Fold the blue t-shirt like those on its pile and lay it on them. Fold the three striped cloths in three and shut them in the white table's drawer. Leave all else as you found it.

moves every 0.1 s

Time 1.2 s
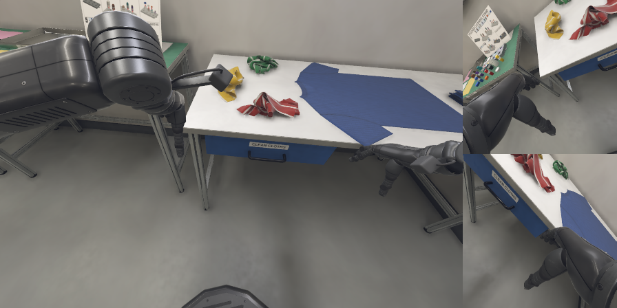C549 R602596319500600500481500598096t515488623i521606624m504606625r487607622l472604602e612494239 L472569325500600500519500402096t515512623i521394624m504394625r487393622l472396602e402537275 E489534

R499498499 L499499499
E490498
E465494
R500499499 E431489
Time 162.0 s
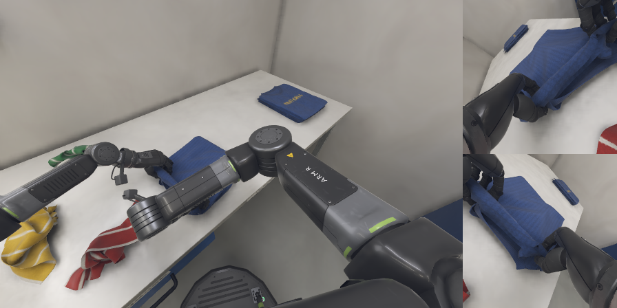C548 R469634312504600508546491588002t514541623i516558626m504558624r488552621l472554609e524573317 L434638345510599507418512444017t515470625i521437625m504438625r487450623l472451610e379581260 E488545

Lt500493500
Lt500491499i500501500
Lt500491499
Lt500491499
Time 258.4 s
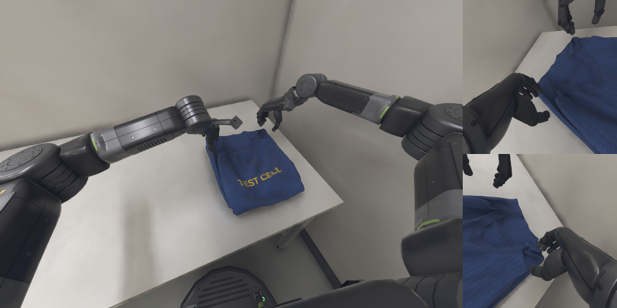C548 R537608386500600500421500561042t515518624i521575625m504575625r488576621l473578609e601552309 L484608358500600500489500401042t515482625i521425625m504425625r487424621l473422609e412567294 E488545

hold
hold
R499501498500504500500 L501502501500498500500
R499504497500507500500 L504506503500497500500
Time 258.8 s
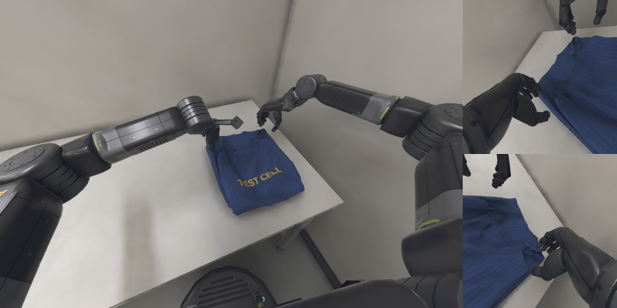C548 R537609386500600500423500564042t515518624i521575625m504575625r488576621l473578609e602552309 L484609359500600500491500400042t515482625i521425625m504425625r487424621l473422609e413567294 E488545

R500508496500511500500 L507510505500495500500
R500510495500515500500 L508512507500493500500
R500511494500516500500 L509513508500493500500
R500511494500516500500e502494498 L508513508501493500500
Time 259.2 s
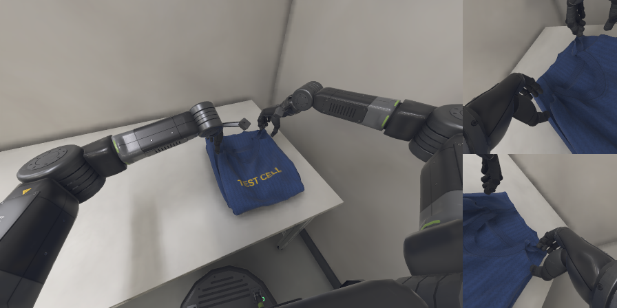C548 R538614384500600500438500579042t515518624i521575625m504575625r488576621l473578609e603552307 L488615363500600499500499400042t515482625i521425625m504425625r487424621l473422609e419569296 E488545

R499511495500514500500 L507513507501493500500
R498511496500511500500 L506513505501494500500
R499512497500507500500 L503512502
R500512498 L500512500
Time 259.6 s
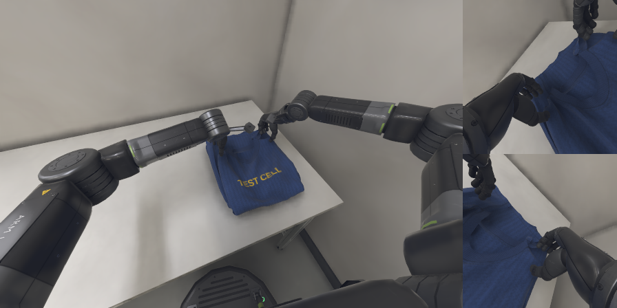C548 R538619383500600500450500587042t515518624i521575625m504575625r488576621l473578609e603552307 L490620365500600500507500400042t515482625i521425625m504425625r487424621l473422609e424573296 E488545

R499511499 L500511499
R499510499 L500511499
R500508499 L500509499
R500506499 L499507499
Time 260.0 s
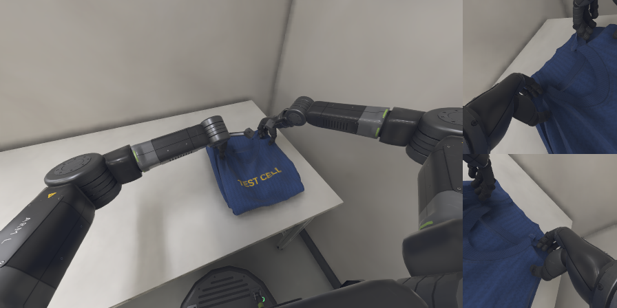C548 R538624383500600500450500587042t515518624i521575625m504575625r488576621l473578609e603554308 L490625365500600500507500400042t515482625i521425625m504425625r487424621l473422609e425575296 E488545

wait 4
Lt500500499
R499499498
hold
hold
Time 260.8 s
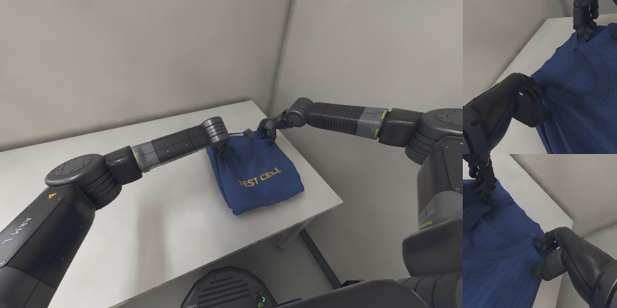C548 R538625383500600500450500587042t515518624i521575625m504575625r488576621l473578609e603554308 L490626365500600500507500400042t515482624i521425625m504425625r487424621l473422609e425576296 E488545

hold
Rt500505500i500496500m500495500r500496500l500495500 Lt500496500i500505500m500505500r500505500l500505500
hold
Rt500505500i500495500m500495500r500496500l500495500 Li500505500m500505500r500505500l500505500
R499498499t500504500i500496500m500495500r500496500l500495500 Lt500497500i500505500m500505500r500505500l500505500
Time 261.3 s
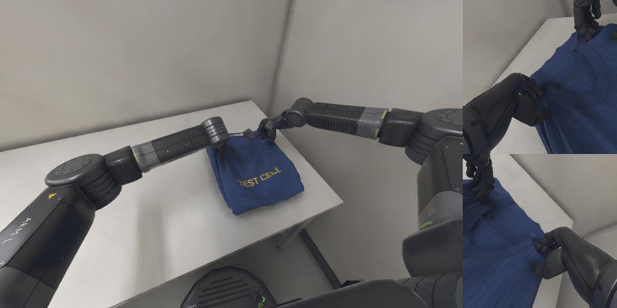C548 R538625383500600500450500587031t515523624i521570625m504570625r488571621l473572609e603554308 L490626365500600500507500400034t515479624i521430625m504430625r487430621l472428609e425576296 E488545

Rt500504500i500496500m500495500r500496500l500495500 Lt500497500i500505500m500505500r500505500l500505500
Rt500504500i500496500m500495500r500496500l500495500 Lt500497500i500505500m500505500r500505500l500505500
Rt500504500i500496500m500495500r500496500l500495500 Lt500496500i500505500m500505500r500505500l500505500
Rt500504500i500496500m500495500r500496500l500495500 Li500505500m500505500r500505500l500505500
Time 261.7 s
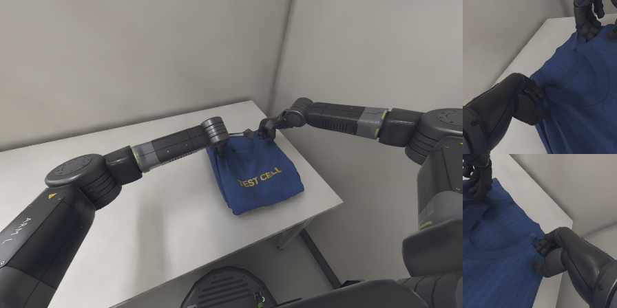C548 R538625383500600500450500587022t515527624i521565625m504564625r488566621l473566609e603554308 L490626365500600500507500400025t515476624i521436625m504436625r487436621l472434609e425576296 E488545

Rt500504500i500495500m500495500r500496500l500495500 Lt500496500i500505500m500505500r500505500l500505500
Rt500504500i500495500m500495500r500496500l500495500 Lt500496500i500505500m500505500r500505500l500505500
Rt500505500i500495500m500495500r500496500l500495500 Lt500496500i500505500m500505500r500505500l500505500
Rt500505500i500495500m500495500r500496500l500495500 Lt500496500i500506500m500505500r500505500l500506500
